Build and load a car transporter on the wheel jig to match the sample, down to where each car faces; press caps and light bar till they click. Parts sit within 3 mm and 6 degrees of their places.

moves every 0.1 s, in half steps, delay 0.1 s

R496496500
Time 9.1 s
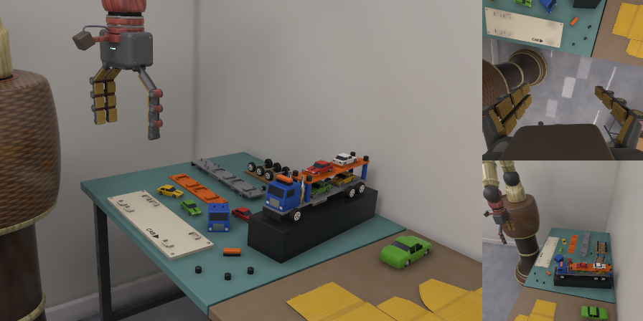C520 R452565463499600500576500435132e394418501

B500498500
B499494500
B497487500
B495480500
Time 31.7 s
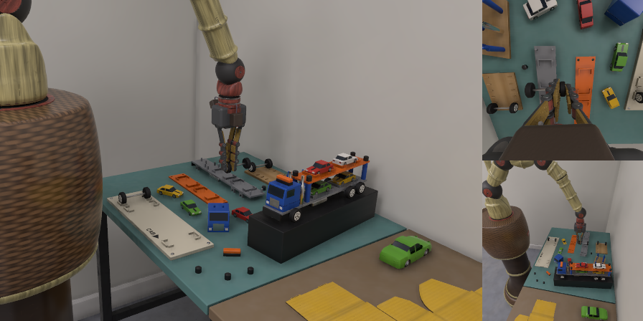C520 R492623584501600501421501439011e452466542

R399496409498502502500
R395496415
R390496420
R386496424
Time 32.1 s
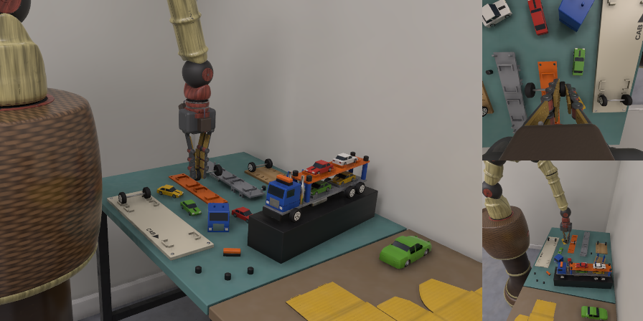C520 R471622566500600500420500440011e445457537

R384500428
R384502432
R392510439
R404518445
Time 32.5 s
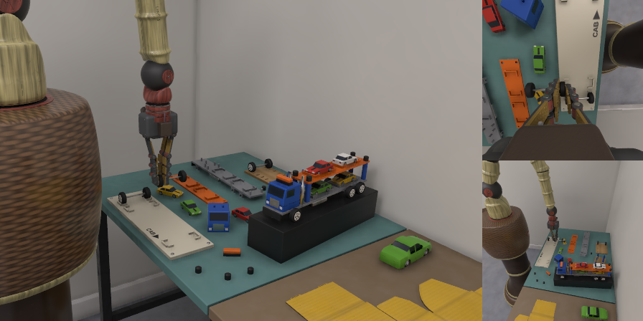C520 R450623553500600500420500440011e435451535

R423530456
R445538466
R469536481
R486528492
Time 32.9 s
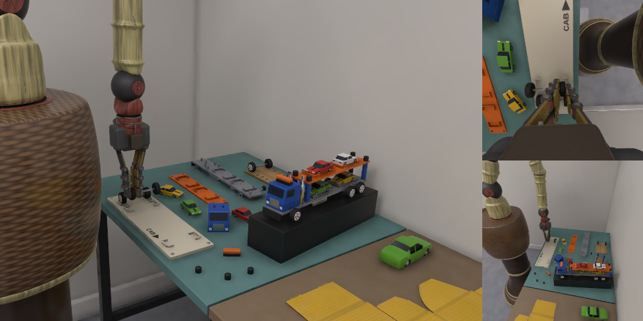C520 R433629544500600499420500440011e429455538

R496514496
hold
hold
hold
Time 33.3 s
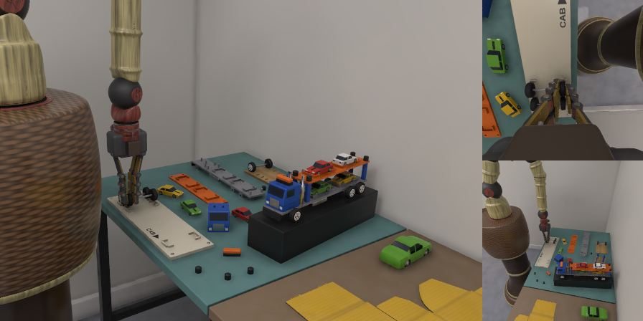C520 R431633543500600500420499440011e429460539

hold
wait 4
R502498496
R502500496500502500500
R502502498
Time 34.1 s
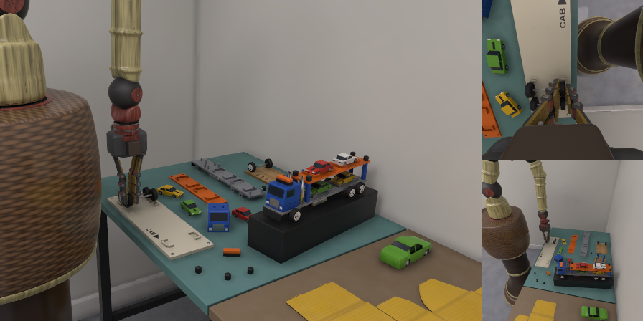C520 R431633543500600500420499440011e429460539

R500504498
R500506498
R500508496
R500508498
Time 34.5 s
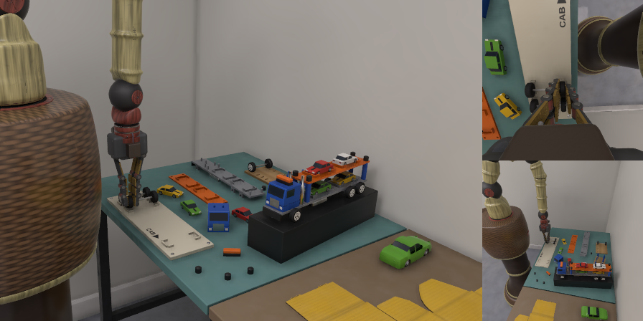C520 R431635543500600499420499440011e429461539

R500508498
R500504498
R500496498
hold
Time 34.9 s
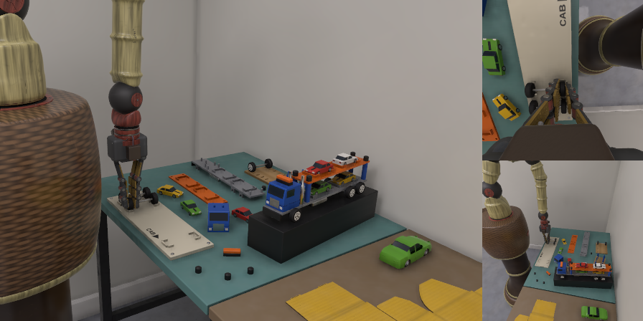C520 R431636543500600500420500440011e429463540

R500498498
R500498496
hold
hold
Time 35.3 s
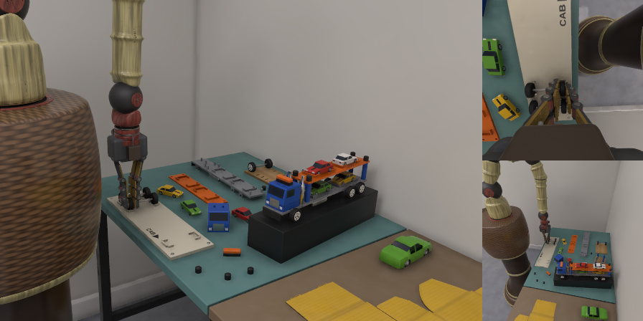C520 R431636543500600500420500440011e429462540

R500498496500500500510
hold
hold
hold
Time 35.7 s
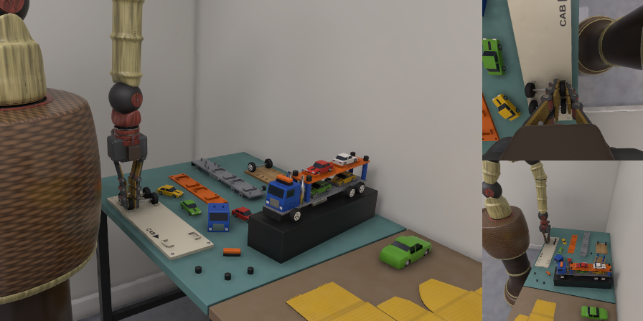C520 R431636543500600500420500440011e430462540

hold
hold
R500496498
R500488498
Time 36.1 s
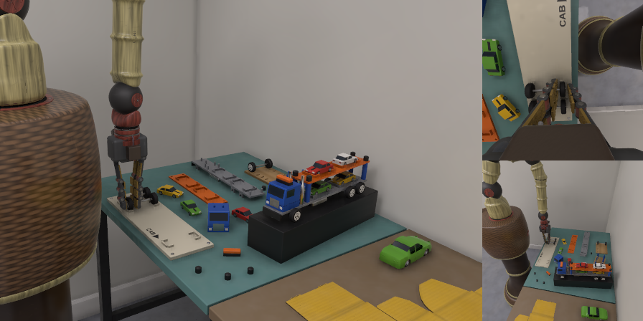C520 R431636543500600499420499440021e430463540

R500476498
R500462500
R502454500
R514454510
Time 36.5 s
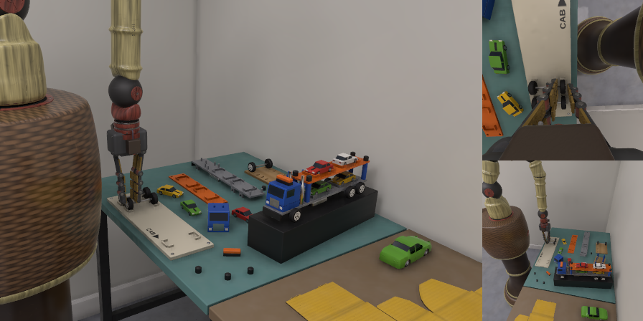C520 R431631543500600500420500440021e428459538

R531460529
R552470552
R566478568
R578484578
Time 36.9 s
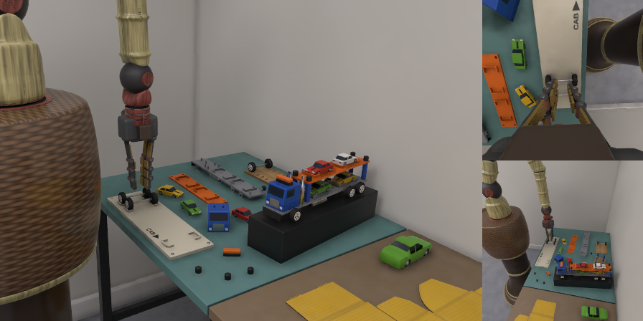C520 R437624549500600500420500440021e428452536

R585486585
R587488589
R587490589
R589492589
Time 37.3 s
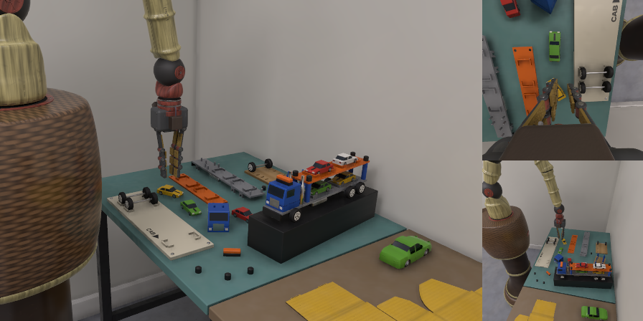C520 R454622567499600499420499440021e434454539

R589492589
R589492591
R589494591
R589494591
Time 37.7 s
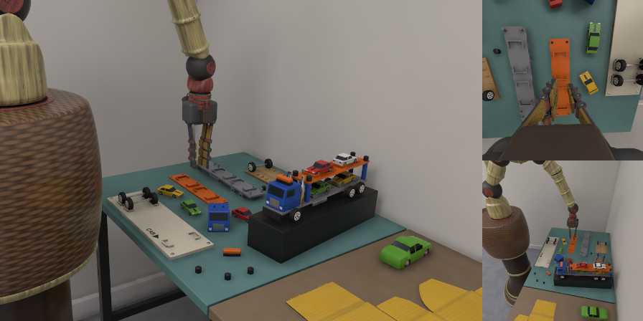C520 R475621588499600499420499440021e441461545

R587492589502498498500
R587492589
R587496589
R583498585
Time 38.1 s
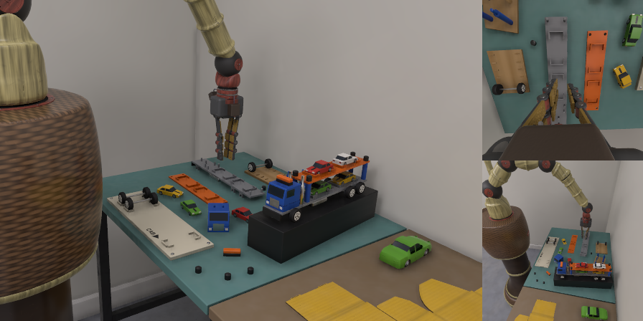C520 R494621607499600499420499439021e448472551

R578502578
R566504566
R552508552e525582527
R537510537e519568523
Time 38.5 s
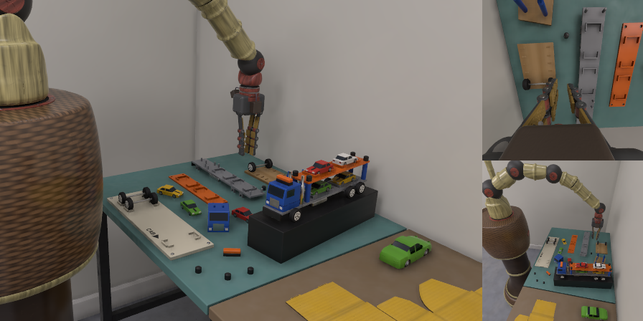C520 R508622622499600498420498440021e455488557

R523512523
R512512508
hold
hold
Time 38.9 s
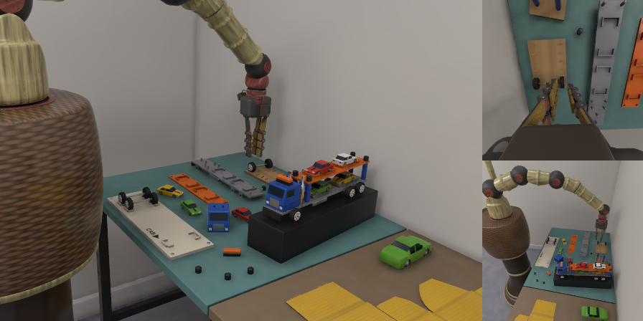C520 R514625628500600499420499440021e458497560

hold
hold
hold
hold
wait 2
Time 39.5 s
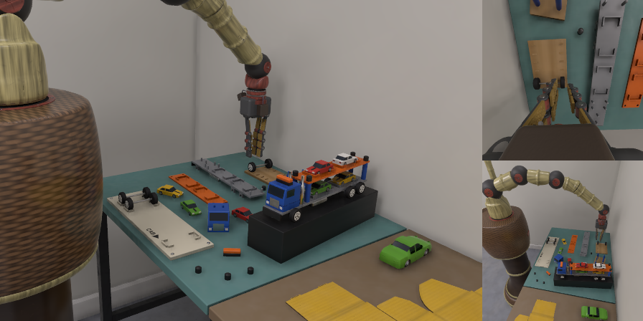C520 R514625628500600499420500440021e458497560

hold
R498508498500500500505
R498522498
R498538496
R500544496500500500500
R500542496
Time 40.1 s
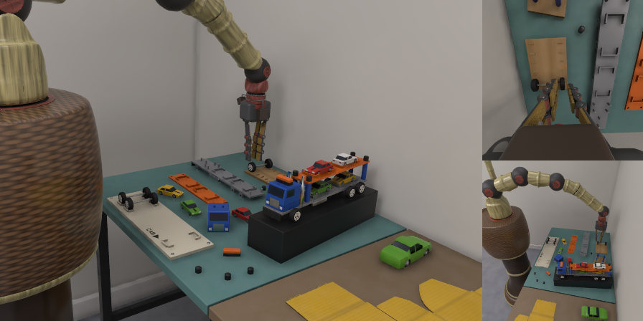C520 R514630628500600499420499440021e458501560

R500530496
R500512498
R498500496
hold
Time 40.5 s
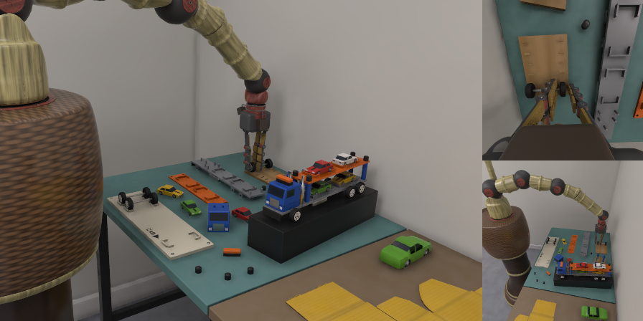C520 R514637628500600499420499440025e458508561

hold
hold
hold
R498496496500500500474
hold
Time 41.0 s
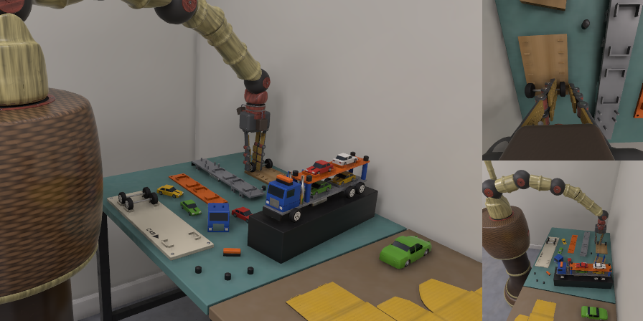C520 R514637628500600499420499440026e458508561

hold
hold
hold
hold
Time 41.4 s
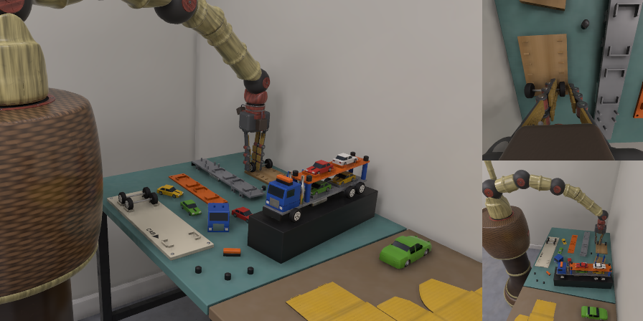C520 R514637628500600499420499440022e458508561

hold
hold
hold
hold
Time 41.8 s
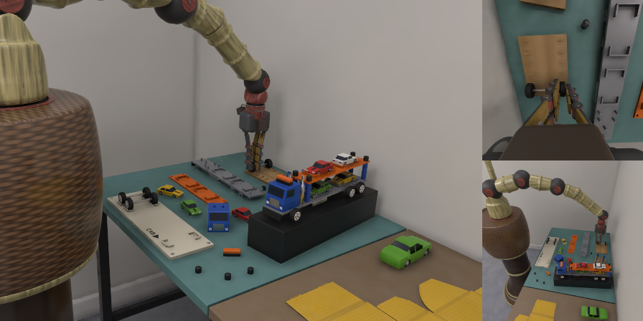C520 R514637628500600499420499440011e458508561

R500488496
R498476494
R495464480
R483460455
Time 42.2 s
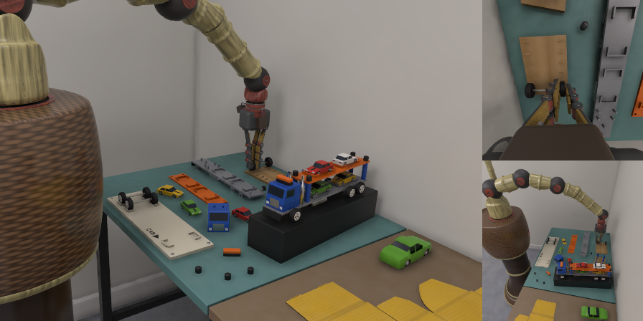C520 R514634628500600499420499439011e458506561

R474462427
R465464405
R460470389
R456476379
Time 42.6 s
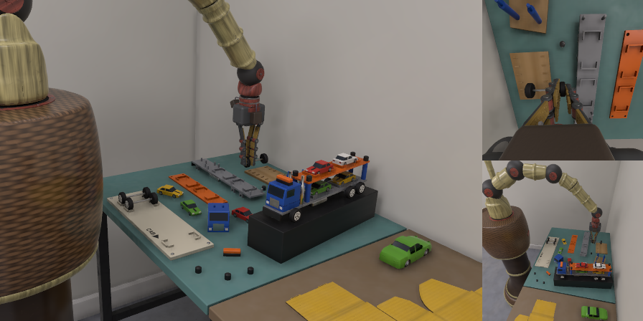C520 R509628615501600500420500439011e457487555

R454480374
R454482374
R454484374
R454486374
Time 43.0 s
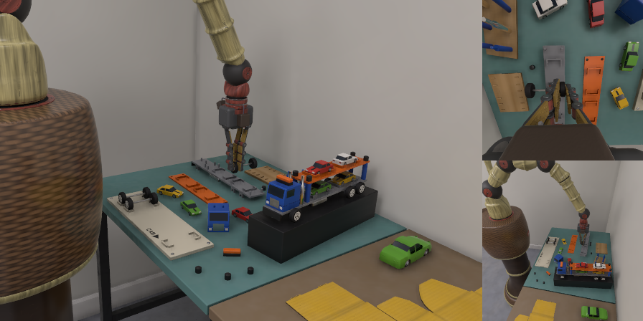C520 R498624587500600500420500439011e455470545

R454486374
R452484374
R452484374
R454484374
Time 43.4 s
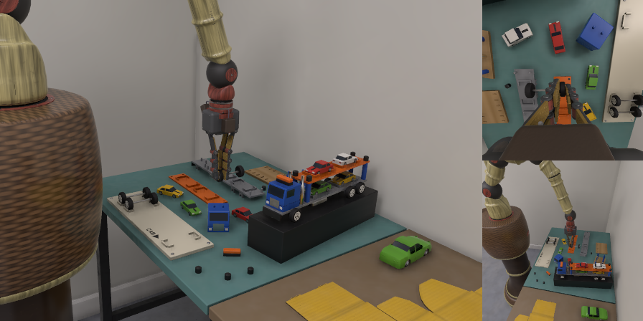C520 R488621561500600500420500439011e454458533

R454484376
R454484376
R454488374
R454492374
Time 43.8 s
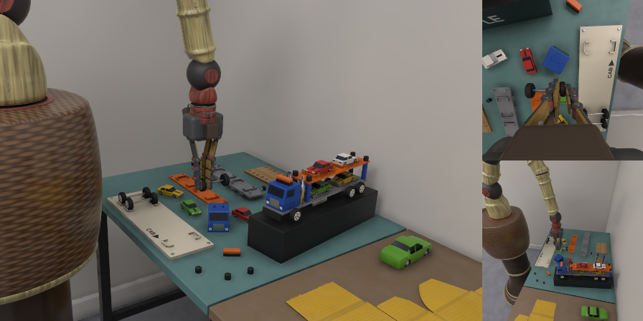C520 R478618536500600500420500439011e453450520

R454498380498502500500
R458506389
R463518403
R471530419
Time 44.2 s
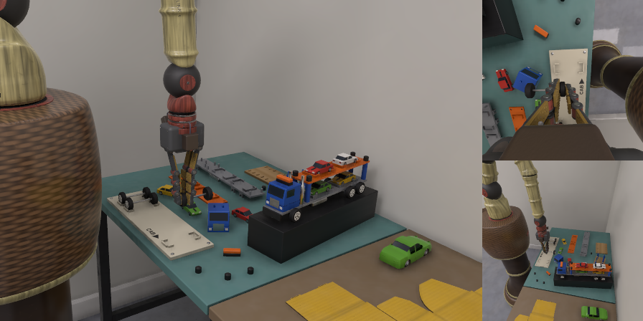C520 R470618514500600500420500440011e454446506

R478540439
R485548458
R491548474
R494538486
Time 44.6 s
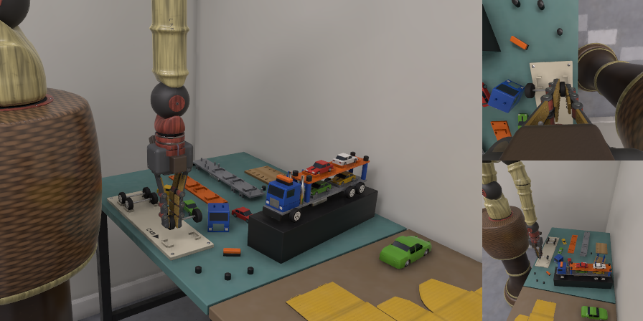C520 R465628500499600499420499440011e454454497

R500522496
hold
R500500500
hold
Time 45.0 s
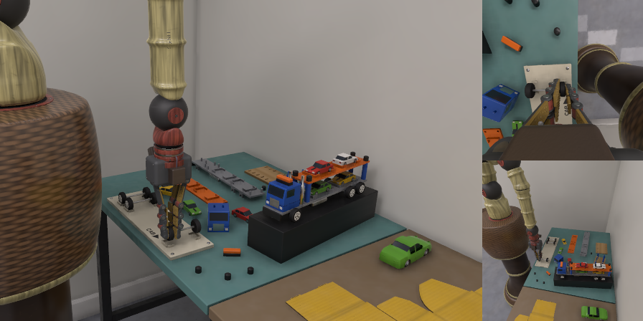C520 R465633499500600499420499440011e452460495

hold
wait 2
R496498502
hold
hold
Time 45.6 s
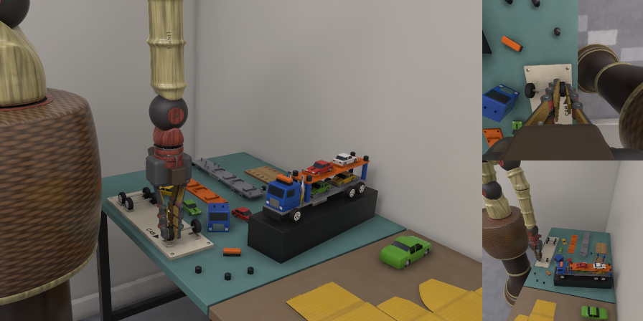C520 R465633499500600499420499440011e452460495

hold
hold
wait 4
R496498500
R492498500
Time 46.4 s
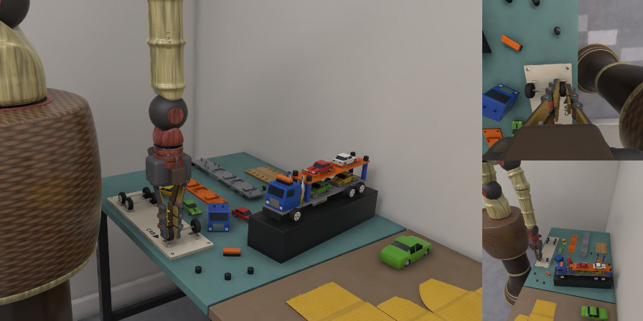C520 R465633499500600499420499440011e452460495

R492500500
R496504500
R498508500
R498508500
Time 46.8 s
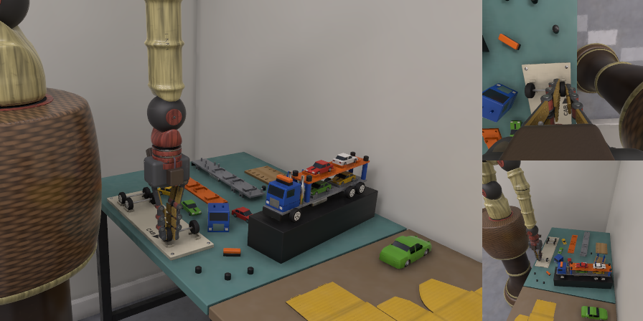C520 R464634499500600499420499440011e451461495

R498508500
R498506500
R498504500
hold
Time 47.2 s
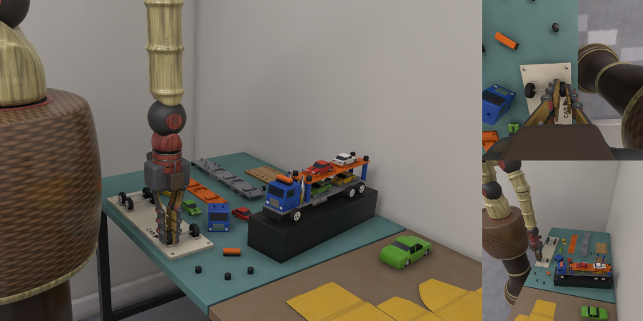C520 R464636499500600499420499440011e451463496

hold
R498500498500500500540
R498498498500500500540
R498498498500500500540
R498496500500500500540
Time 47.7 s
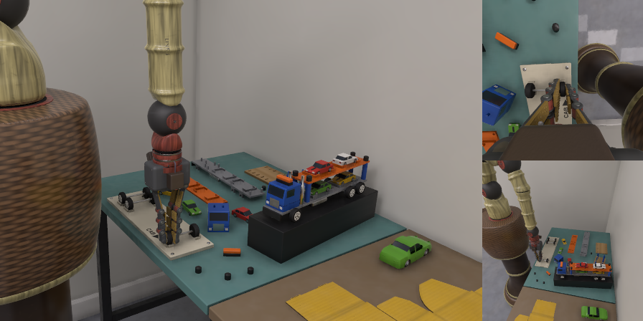C520 R464636499500600499420499440011e451464496

R498484500500500500540
R498470504500500500540
R503454520500500498540
R507448540500500500540
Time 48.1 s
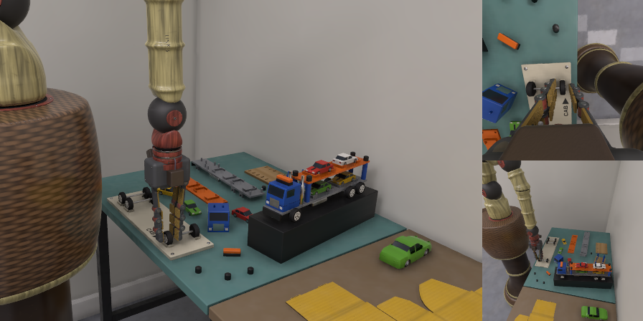C520 R464634500500600499420499440032e451461496

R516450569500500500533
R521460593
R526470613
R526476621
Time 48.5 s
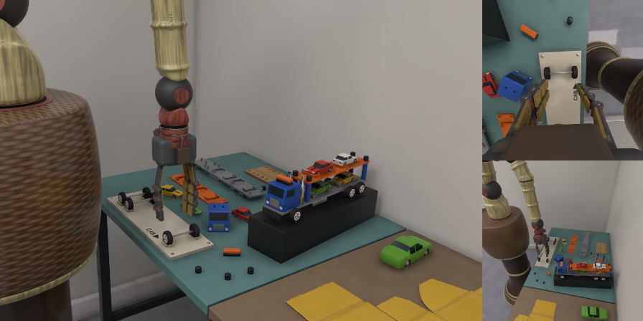C520 R467624512500600499420499440068e449452504

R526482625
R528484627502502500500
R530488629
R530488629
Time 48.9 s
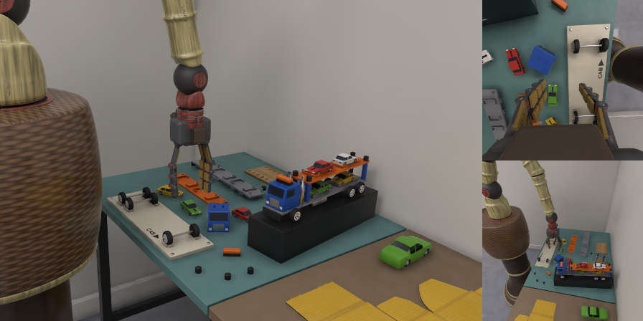C520 R473621534500600498420499440074e446452519

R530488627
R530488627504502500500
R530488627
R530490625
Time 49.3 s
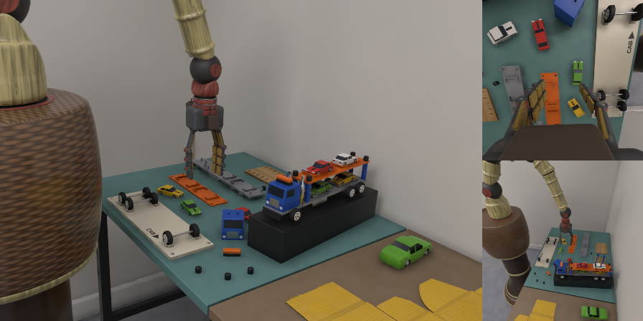C520 R480619564500600498419499441074e445456531

R530492625
R530498623
R528504615502502500500
R525514601
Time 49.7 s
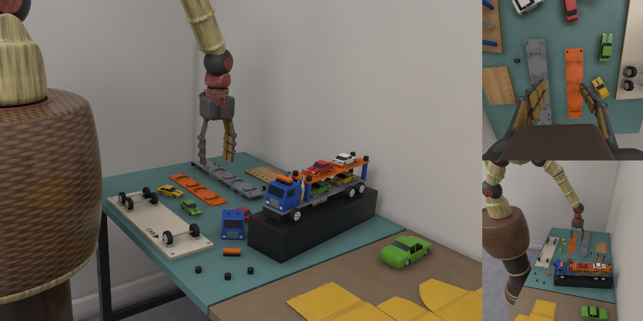C520 R486618591500600498419499442074e445464543

R522522579
R514530556
R509530530
R504526512
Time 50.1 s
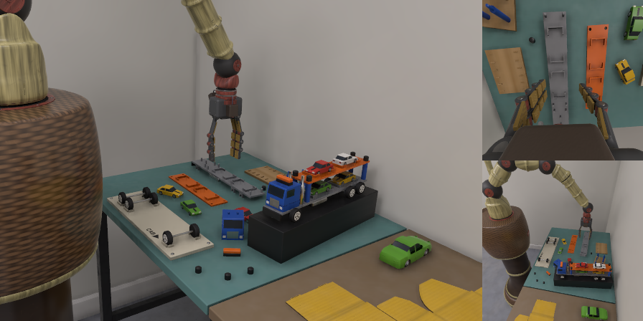C520 R491622607500600498418498442074e447476552

R502514502
hold
hold
R500496496
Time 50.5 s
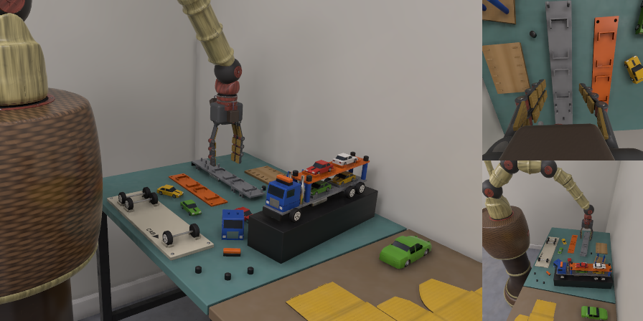C520 R491627611500600499418499442074e448480554

hold
hold
R502496496
R502496494
hold
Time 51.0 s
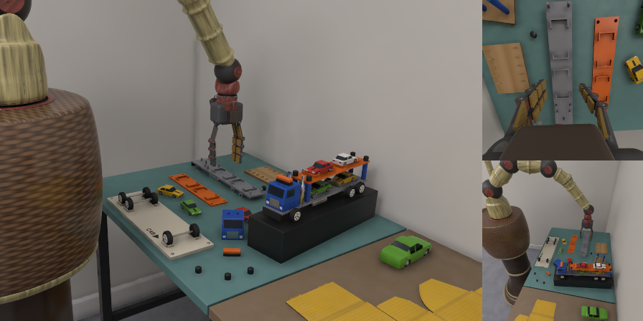C520 R492627610500600499418499442074e448480554

hold
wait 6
R500508498
R500522500
R500540500
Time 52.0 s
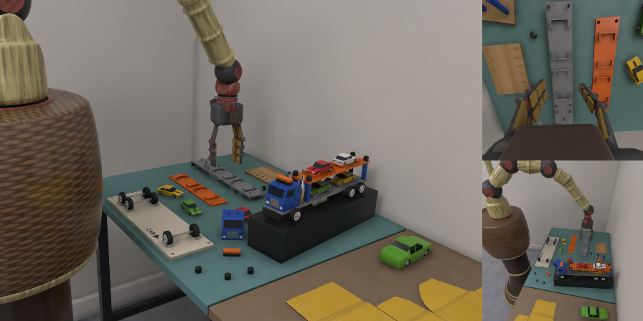C520 R492627610500600499418500442074e448481554

R502546500502500500500
R500544496
R500530498
R500514498
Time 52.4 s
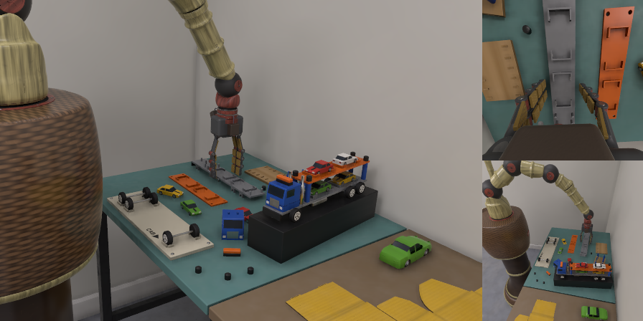C520 R492638611500600499418499442074e449489555

R498502496
hold
hold
R500496498500500500472
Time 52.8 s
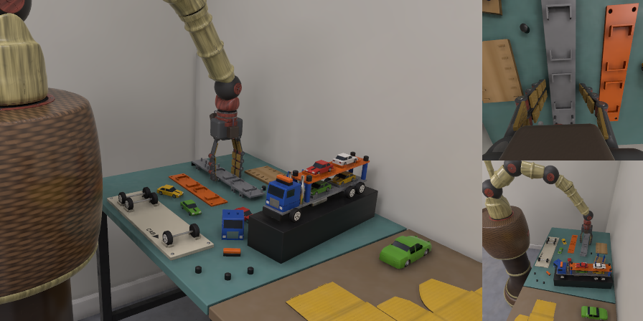C520 R492639611500600499418500442074e450490556

hold
hold
hold
hold
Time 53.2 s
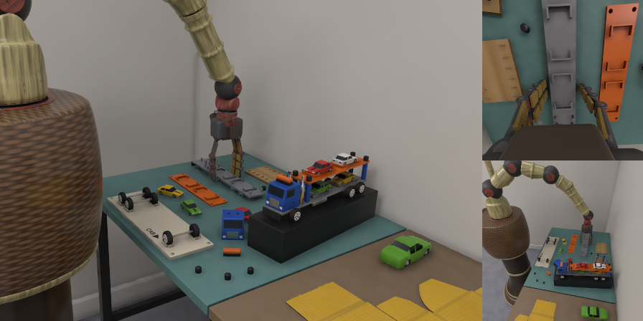C520 R492639611500600499418499442070e450490556

hold
hold
hold
hold
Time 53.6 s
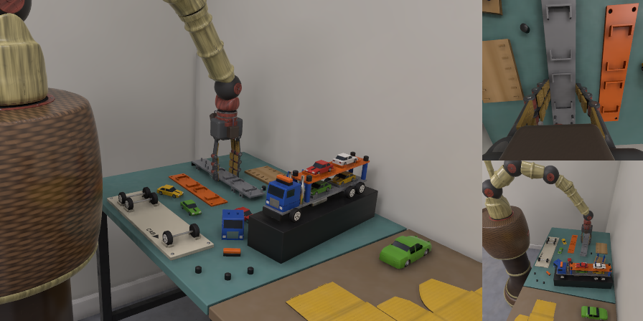C520 R492639611500600499418499442055e450490556

hold
R500494496
R500484496
R498468494
R494448486500492500500
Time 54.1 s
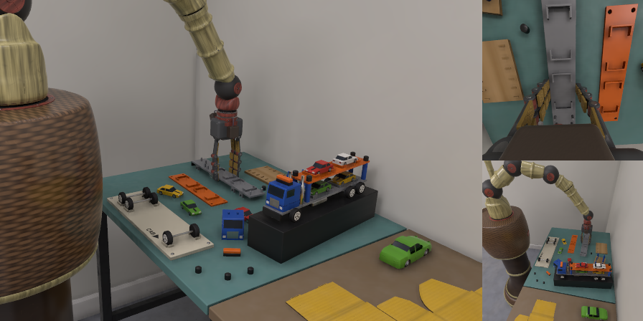C520 R492639610500600499418499442055e449489555

R487436472500482500500
R479436457500466500500
R472448443500452500500
R470464437498438502500
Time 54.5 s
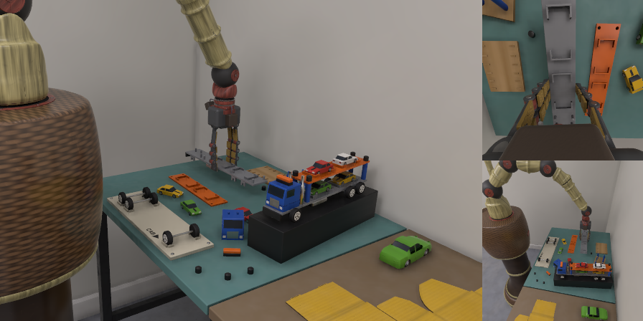C520 R489627606501600500427501432055e447477552

R472474435498428502500
R472482439498424502500
R472486441498422500500
R472490441498420500500
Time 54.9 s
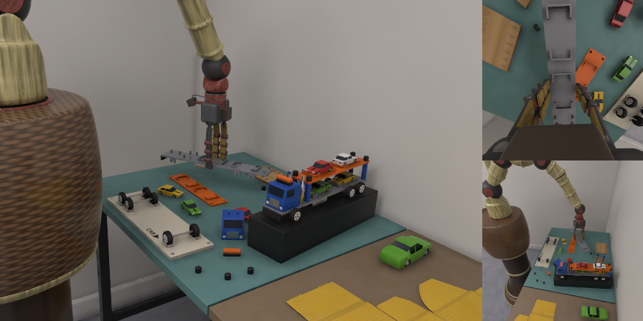C520 R483622593500600500468500405055e445467545

R470492439500420500500
R472494439500422500500
R472496439498422500500
R472496441498422502500
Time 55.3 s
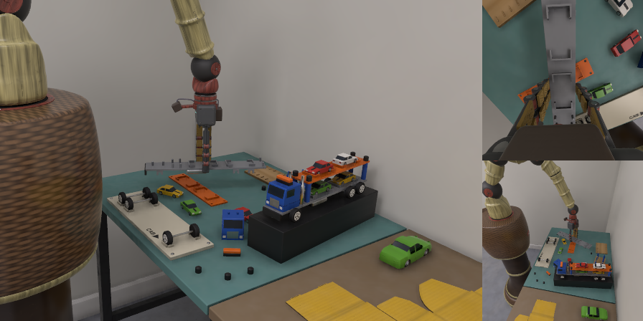C520 R478621583501600500518500402055e442461540

R470498441498420502500
R472498441500420500500
R472498439500422500500
R472498441498422500500
